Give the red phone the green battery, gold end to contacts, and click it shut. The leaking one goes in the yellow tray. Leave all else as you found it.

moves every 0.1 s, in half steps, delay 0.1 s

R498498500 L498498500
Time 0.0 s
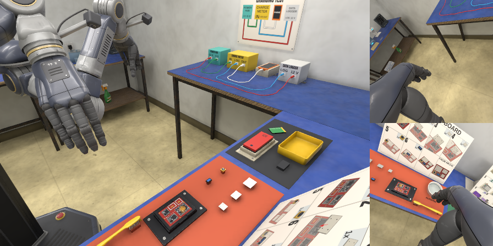C531 R450555341503599516556512418097t515488623i521606624m504606625r487607622l472604602e392528294 L450559448508599493505493400096t515512623i521394624m504394625r487393622l472396602e424565382

R498500500 L498500500
hold
Re502498498 Le498500498
Re502494496 Le496498498
Re502494494 Le496498496
Re502494494 Le494500496
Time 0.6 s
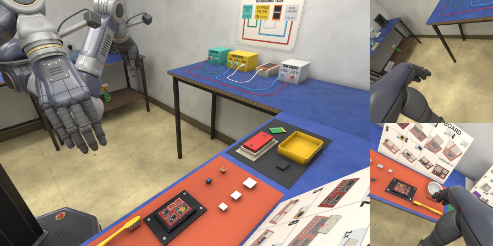C531 R450555341503599516555512418097t515488623i521606624m504606625r487607622l472604602e393527293 L450559448508599493505493400096t515512623i521394624m504394625r487393622l472396602e424565382

Re502492494 Le494498496
Re502490494 Le492498496
Re504488492 Le490496497
Re504486492 Le490496497
Re502486492 Le488496497
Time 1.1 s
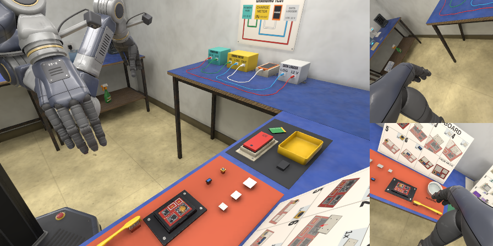C531 R450555341503599516555512418097t515488623i521606624m504606625r487607622l472604602e393524292 L450559448508599493505493400096t515512623i521394624m504394625r487393622l472396602e422564381

Re504486492 Le486496495
R498500498e504482492 L498500500e486492495
Re502482492 Le484492497
Re502482494 Le482492497
Re504482494 Le482492497
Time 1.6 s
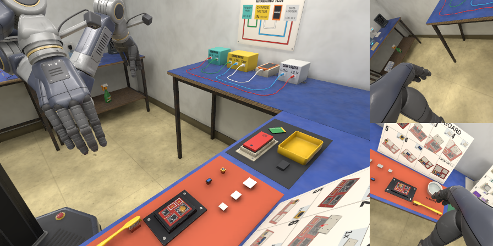C531 R450555341503599516555512418097t515488623i521606624m504606625r487607622l472604602e394519289 L450560448508599493505493400096t515512623i521394624m504394625r487393622l472396602e418562380

Re502482494 Le482492499
Re502482496 Le482490499
Re502482496 Le480490499
Re502482496 Le480488499
Re502480496 Le480488499
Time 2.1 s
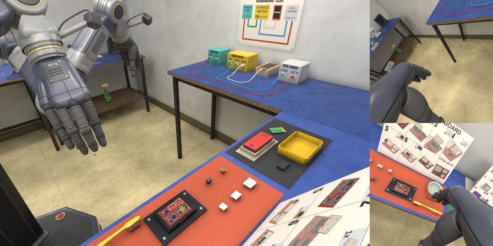C531 R450556340503599516555512418097t515488623i521606624m504606625r487607622l472604602e394514288 L450560448508599493505493400096t515512623i521394624m504394625r487393622l472396602e413559379

Re502482498 Le480488501
Re502482498 Le478488501
Re502480498 Le478486501
Re500480498 Le478486501
Re500482498 Le478486503
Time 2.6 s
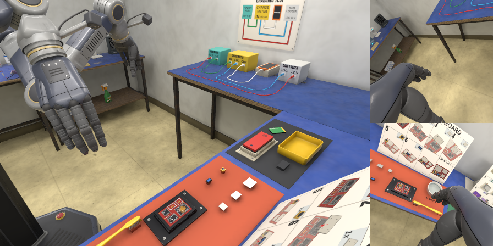C531 R450556341503599516556512418097t515488623i521606624m504606625r487607622l472604602e395509287 L450560448508599493505493400096t515512623i521394624m504394625r487393622l472396602e407555380

Re500482500 Le478484503
R498498500e500480500 Le478482503
Re500480500 Le478482503
Re500484500 L498496500e482486503
Re500488500 Le486488503
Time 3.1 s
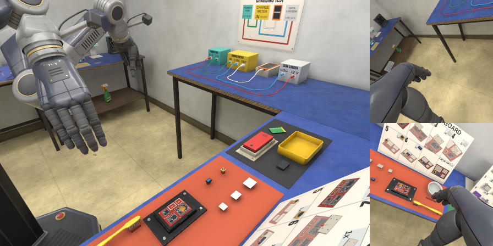C531 R450555341503599516555512418097t515488623i521606624m504606625r487607622l472604602e395503287 L450560448508599493505493400096t515512623i521394624m504394625r487393622l472396602e401551380

Re500490500 L498498498e488490503
R498496500 Le490492503
hold
Re500496500 L498496500e498494500
Le498494500
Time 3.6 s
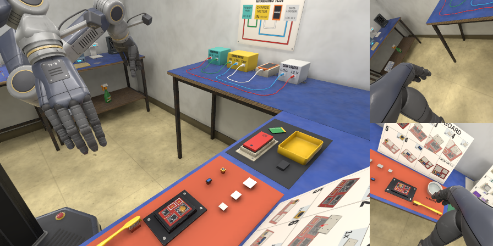C531 R450555341503599516555512418097t515488623i521606624m504606625r487607622l472604602e395500287 L450560448508599493505493400096t515512623i521394624m504394625r487393622l472396602e398549381

hold
hold
L498498498500502500500
L497502488500510498500
L497506476498520496500
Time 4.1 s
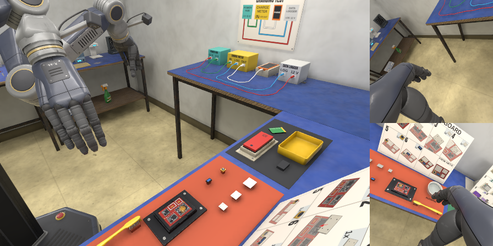C531 R450555341503599516555512418097t515488623i521606624m504606625r487607622l472604602e395500287 L450560448508599493504493400096t515512623i521394624m504394625r487393622l472396602e398548381

L494508466496528494500
L494510462496532494500
L496510460496534496500
L496512458496534496500
L496512458496534494500
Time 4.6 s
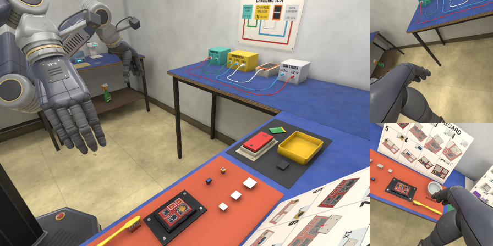C531 R450555340503599516555512418097t515488623i521606624m504606625r487607622l472604602e395500287 L450563438509599487475490404096t515512623i521394624m504394625r487393622l472396602e388553381

L498512460496534494500
L498512460494534494500
L496512460494534494500
L496512460496534496500e466514510
L496510460496534496500e468512510
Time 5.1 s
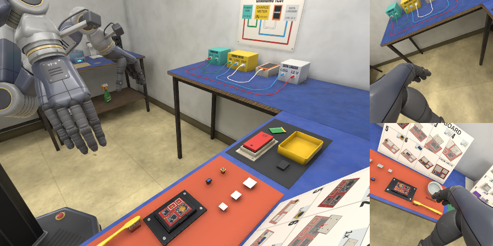C531 R450555340503599516555512418097t515488623i521606624m504606625r487607622l472604602e395500287 L450566426509598480445488417096t515512623i521394624m504394625r487393622l472396602e377559384

L496512460496534494500e471514516
L498512460496534494500e471516522
L498512460496534494500e475516523
L496512460496532494500e475512523
L496510466496528496500e483510519
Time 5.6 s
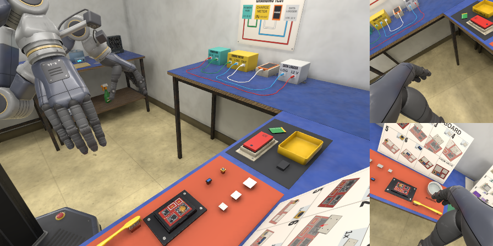C531 R450555340503599516555512418097t515488623i521606624m504606625r487607622l472604602e395500287 L449570415506596474421488440096t515512623i521394624m504394625r487393622l472396602e368564389

L499506474496522496500
L497504486498512498500
hold
hold
hold
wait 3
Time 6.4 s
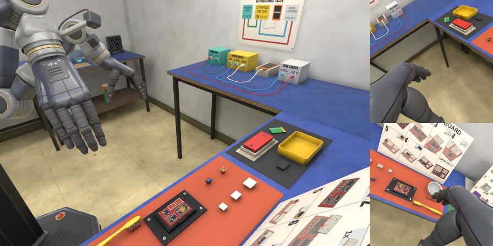C531 R450555340503599516555512418097t515488623i521606624m504606625r487607622l472604602e395500287 L449571410504596471413489451096t515512623i521394624m504394625r487393622l472396602e364566393

L496498500
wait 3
B501501499
B502506497
B505512494
B508519490
B511525487
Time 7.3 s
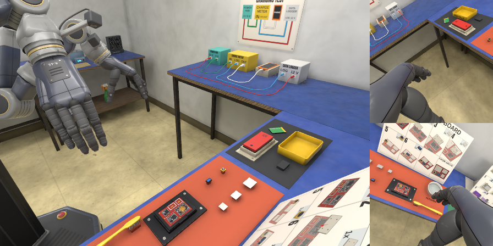C531 R451555341504599516555512417097t515488623i521606624m504606625r487607622l472604602e395500288 L450571410504596472413489452096t515512623i521394624m504394625r487393622l472396602e366566394

L502502506 B514531484
B516536481
B519542478
B521546476
B523550474
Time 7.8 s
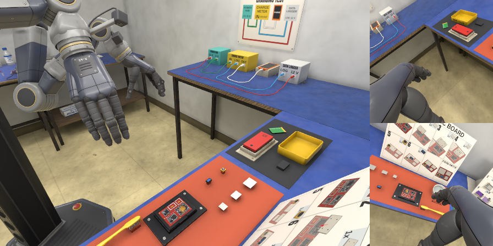C531 R460555346504599516550512414097t515488623i521606624m504606625r487607622l472604602e403500298 L464571416502596471410489457096t515512623i521394624m504394625r487393622l472396602e381566406

B524554472
B526557470
B528560468
B529562467
B529564466
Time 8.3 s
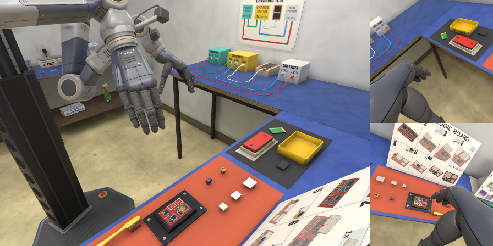C531 R481555356506599515539512409097t515488623i521606624m504606625r487607622l472604602e417500314 L492571425499596471406489468096t515512623i521394624m504394625r487393622l472396602e407566423

B529564466
B530565466
B530565466
B529564466
B528562467
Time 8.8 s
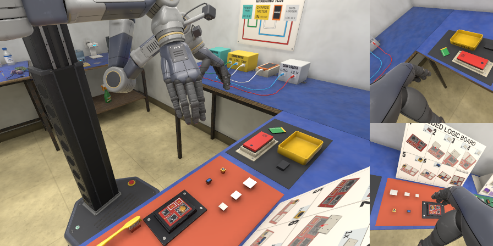C531 R504555364508599514527512404097t515488623i521606624m504606625r487607622l472604602e435500330 L525571431495596472402489481096t515512623i521394624m504394625r487393622l472396602e439566440

B528559469
B527557470
B525554471
B522550473
B520545476
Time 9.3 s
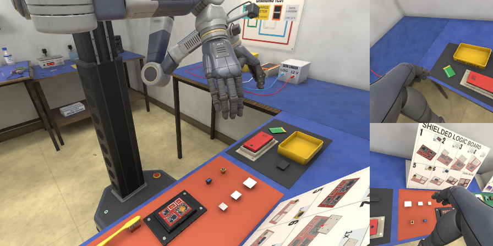C531 R527555368510599513515512402097t515488623i521606624m504606625r487607622l472604602e453500343 L555571432491596472401489493096t515512623i521394624m504394625r487393622l472396602e471566452

B518541479
B516536482
B514530484
B511524487
B508519490
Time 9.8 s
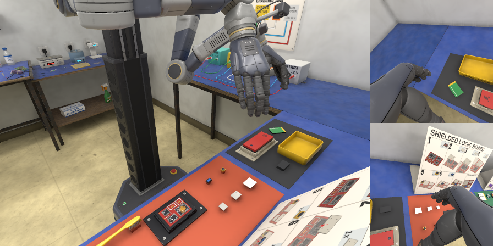C531 R542555370511599512508512401097t515488623i521606624m504606625r487607622l472604602e466500350 L575571431489596473401489500096t515512623i521394624m504394625r487393622l472396602e493566457

B505512494
B502506497
hold
hold
hold
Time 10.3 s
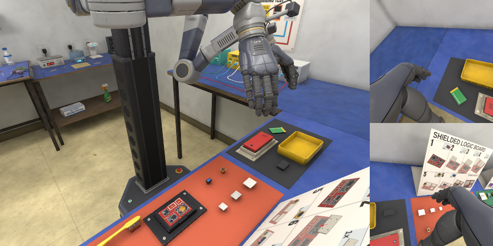C531 R545555370511599512505512401097t515488623i521606624m504606625r487607622l472604602e470500352 L580571430489596473401489503096t515512623i521394624m504394625r487393622l472396602e498566459

hold
hold
hold
hold
hold
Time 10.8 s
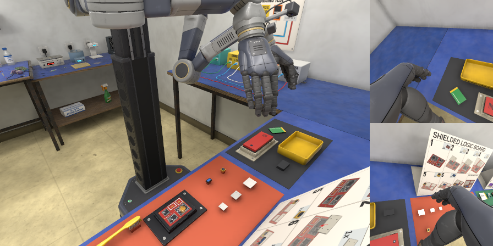C531 R545555370511599512505512401097t515488623i521606624m504606625r487607622l472604602e470500352 L580571430489596474401489503096t515512623i521394624m504394625r487393622l472396602e498566458

hold
Li499500500m500510500r500504501
Li497500500m500534493r500524499l501512505
Li495500500m501554471r501558481l505543504
Li495500500m502547457r502558455l507562480
Lm502525463r503535451l505548456
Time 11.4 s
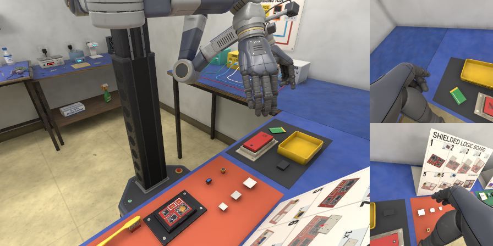C531 R545555370511599512505512401097t515488623i521606624m504606625r487607622l472604602e470500352 L580571430489596474401489503078t515512623i517395624m505442606r488440611l475428608e498566458

Lm501507481l503520459
Lm500502493
Lm500500495l500498494
Lr500500498l500499497
Lr500500498l500499497
